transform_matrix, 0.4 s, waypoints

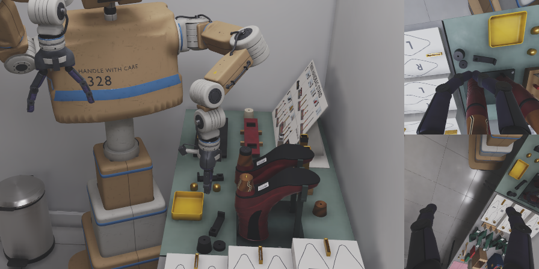R 359 -197 510, 0 0 -100, 0 100 0, 126, tips 0 -74 146, 0 74 147. L 414 177 190, 0 -1 -100, -88 47 0, 0, tips 0 8 146, 0 -5 147. Base. Camera 1560 -250 1106, -81 29 -51, 33 94 1
right matrix: -1.000 0.000 -0.001 0.359 0.000 1.000 0.000 -0.197 0.001 0.000 -1.000 0.510; gripper: 0.126; thumb: 0.000 -0.074 0.146; index: 0.000 0.074 0.147
left matrix: -0.466 -0.885 -0.002 0.414 -0.885 0.466 -0.007 0.177 0.007 -0.001 -1.000 0.190; gripper: 0.000; thumb: 0.000 0.008 0.146; index: 0.000 -0.005 0.147
base: 0.000 0.000 0.000

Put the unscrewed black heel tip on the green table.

right matrix: -1.000 0.000 0.000 0.359 0.000 1.000 0.001 -0.198 0.000 0.001 -1.000 0.510
left matrix: -0.597 -0.788 0.148 0.468 -0.765 0.616 0.189 0.196 -0.240 0.000 -0.971 0.060; gripper: 0.048; thumb: 0.000 0.033 0.146; index: 0.000 -0.032 0.147
